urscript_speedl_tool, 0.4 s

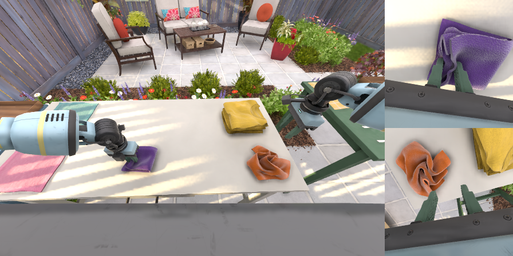R 382 422 325, -9 100 1, 5 -1 100, 46. L -275 556 258, 4 100 0, 100 -4 -5, 22. Base. Head 0 52. Camera 1362, 0 78 62, 100 0 0

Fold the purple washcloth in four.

speedl(in_tool([0.000, 0.000, 0.000, 0.00, 0.00, 0.00]), a=5) # right
rq_move(148) # right
speedl(in_tool([0.000, 0.014, 0.001, 0.00, 0.00, 0.00]), a=5) # left
rq_move(217) # left
set_base([0.000, 0.000, 0.000])
set_head([0.00, 0.00])
